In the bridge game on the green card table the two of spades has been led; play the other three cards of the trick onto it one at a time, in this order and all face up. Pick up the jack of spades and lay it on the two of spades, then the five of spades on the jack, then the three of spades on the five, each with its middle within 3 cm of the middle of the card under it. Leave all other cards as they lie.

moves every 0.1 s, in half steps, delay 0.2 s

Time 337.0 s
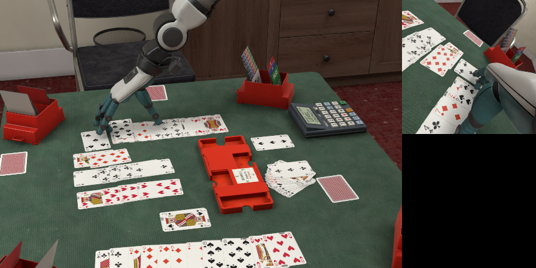C531 R461680566507600502404507474096t515488623i524625614m507599623r485627613e556565587

Rm494499503
Rm491502502
R502500501m490506501
R498492499m491510499
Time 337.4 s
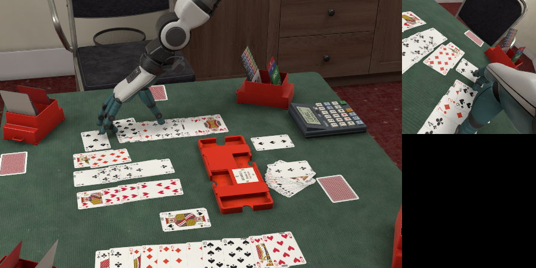C531 R462680566507600502404507474096t515488623i524625614m505596626r485627613e556564588

R495486496m496512497
R492482482498502499500m503508496
R491480468497502497500m507499499
R490482448496502499500m506494501
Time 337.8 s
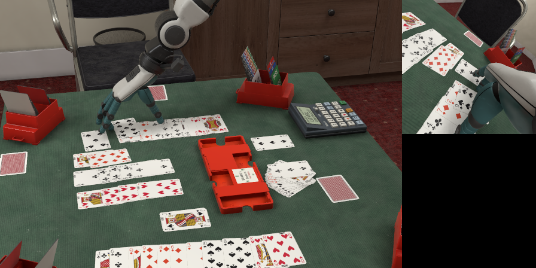C531 R461678565507600502404508474096t515488623i524625614m498607624r485628612e556564587

R487484436493504499500
R487490430493504499500m501496501
R487494433493504499500m501498500
R491500444494504500500
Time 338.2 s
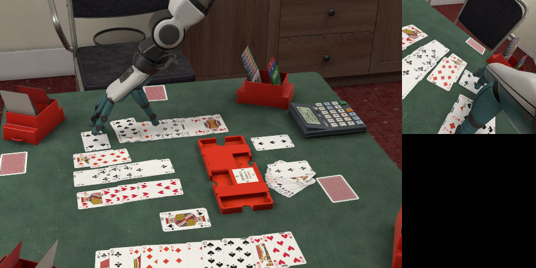C531 R458676554508600498403508476096t515488623i524625614m503601625r485628612e554564580

R494504458
R499510477497502500500
R501512490
R501512498
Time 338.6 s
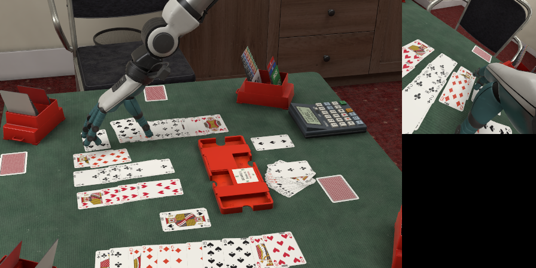C531 R456677544509599494403507478096t515488623i524625614m504600625r486628612e552566574

R501510498
R501508498
R503506500
R502506504
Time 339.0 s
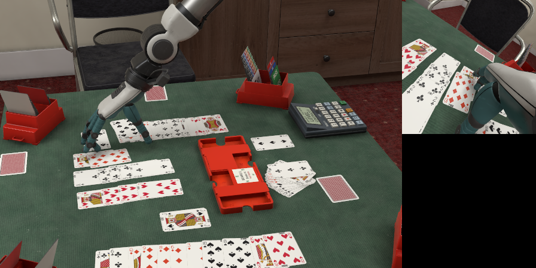C531 R456680543509599493403507478096t515488623i524625614m504600625r486627612e552568574

R502504510m499501501
R501504517m498502502
R500504521m497502502
R499504526m496501502
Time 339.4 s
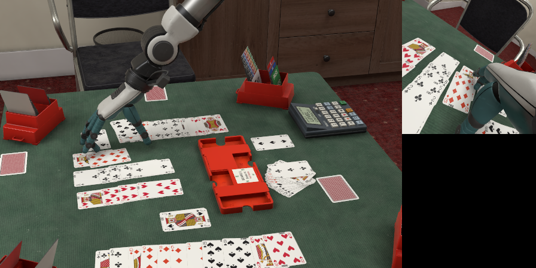C531 R456680545507599493403506478096t515488623i524625614m505600625r486627612e552569576

R498506530m495499501
R498506533m496497501
R499506531m497494500
R500506521m499493499
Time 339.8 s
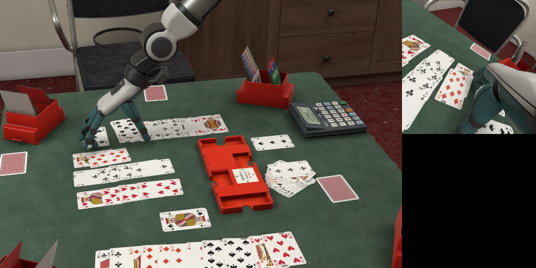C531 R454680550507600493403505478096t515488623i524625614m502602626r486627612e552570580

Rm501492499
Rm503494499
Rm504496500
R506502500500500497500m505499502
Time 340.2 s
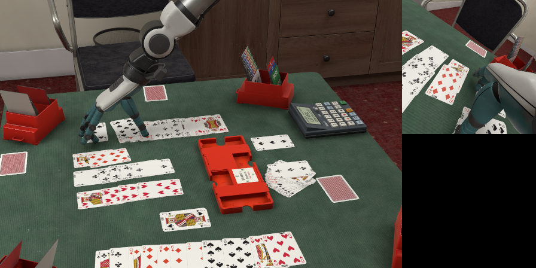C531 R454680553507600493403506478096t515488623i524625614m502598624r486627612e552571582

R506502505m504502503
R506502511
R504504520m499504502
R499504528m494507501
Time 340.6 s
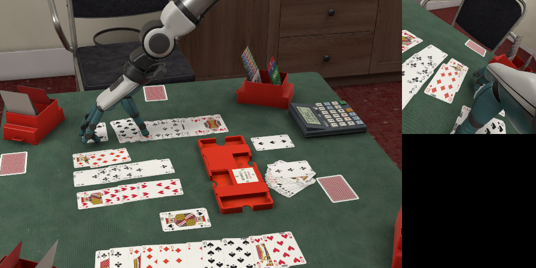C531 R454680555507599493403506478096t515488623i524625614m508597626r486627612e553571583

R495506539m490508500
R497506537m490507499
R498506538m490502498
R498504536m493495499
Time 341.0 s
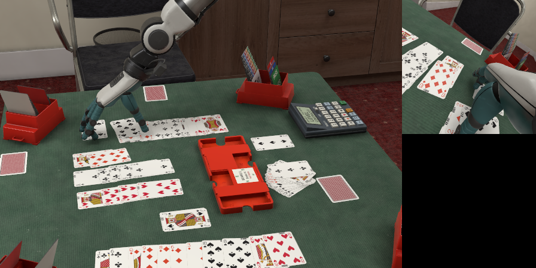C531 R453680560507600493403505478096t515488623i524625614m504604626r486627612e553574588

R499504523m497491499
R502502510
Rm498494500
Rm497495500
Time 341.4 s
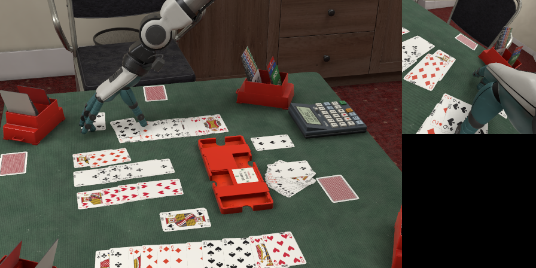C531 R452680565507599493403506478096t515488623i524625614m497603623r485627613e554576590

Rm497495499
Rm497495499
Rm498495499r501500500
hold
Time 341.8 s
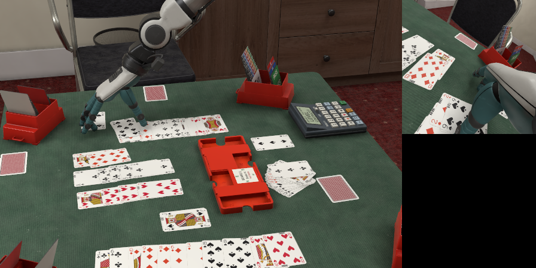C531 R452681566508599493403506478096t515488623i524625614m496599622r484627613e554576590

hold
R506498502
R508498509
R506498521
R500498530
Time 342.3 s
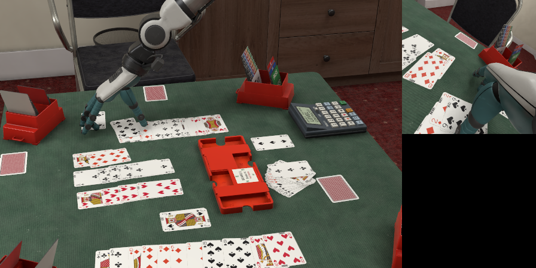C531 R452681566508599493403507478096t515488623i524625614m495597621r483627613e554576591

R497498537e506522529
R497498540
R495498539
R495498539
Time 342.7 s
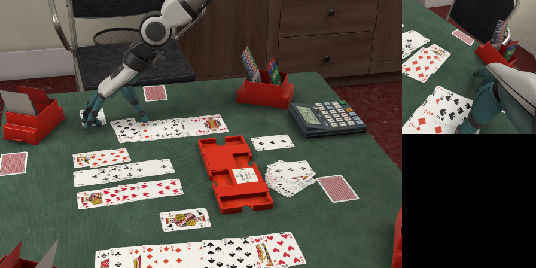C531 R452681573508599493403507478096t515488623i524625614m496595621r483627613e555578596

R497498527
R502498513
hold
hold
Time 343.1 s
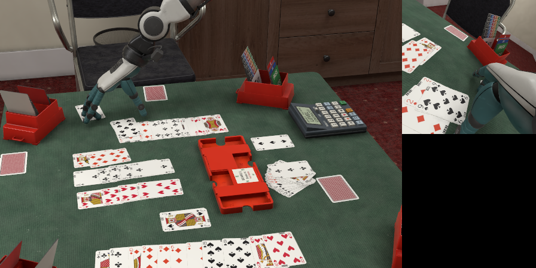C531 R451681579508599493403507478096t515488623i524625614m496595621r483627613e556581599

hold
hold
R502488494
R501480496
R495476512m498500500
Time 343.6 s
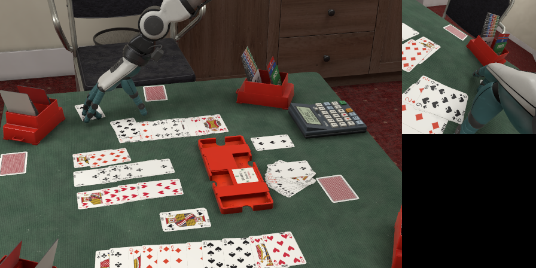C531 R451681580508599493403506478096t515488623i524625614m496596621r483627613e556580599

R486482531504502501500
R475486553507502501500
R463484560509500502500
R454486555509500502500
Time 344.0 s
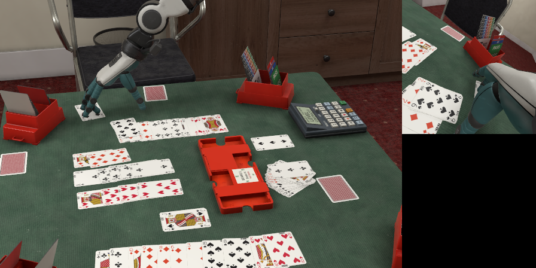C531 R448677585508600496403507479096t515488623i524625614m495596621r483627613e556582600

R451492534507502501500
R459496517506502502500
R468498509
R483496504
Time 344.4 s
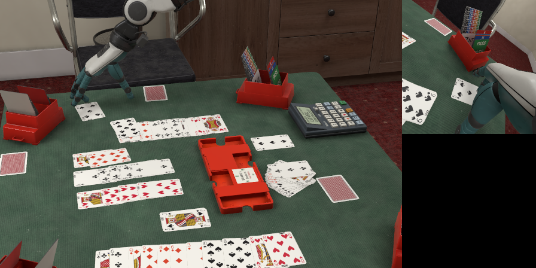C531 R438676594507600500402507480096t515488623i524625614m495596621r483627613e552595594

R494498500503500500500
hold
hold
R495500493499502504500
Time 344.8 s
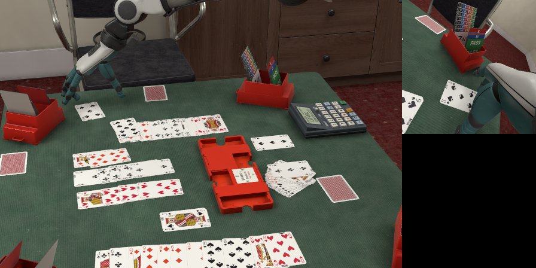C531 R436676595507600501402507480096t515488623i524625614m495596621r483627613e551601590

R486504488499502507500
R486510485
R492514491
R498514493
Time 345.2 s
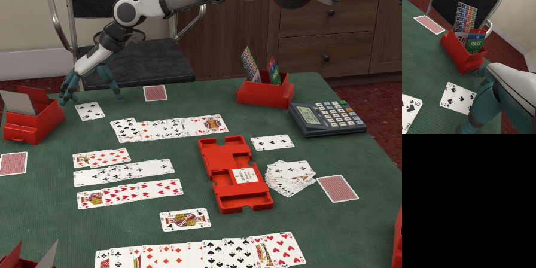C531 R433677593504600501402504481096t515488623i524625614m495596621r483627613e550605587

R501510498
R503506497
R504502498e500506500
R508500499
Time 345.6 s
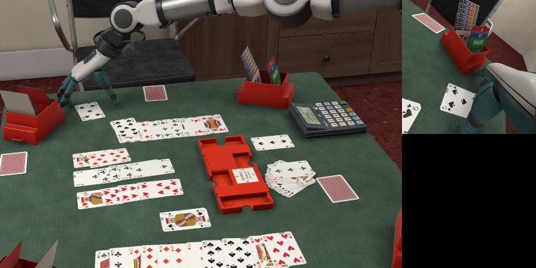C531 R432681593504600501402504481096t515488623i524625614m495596621r483627613e549613581

R514498502
R520496502
R523496501
R520498502
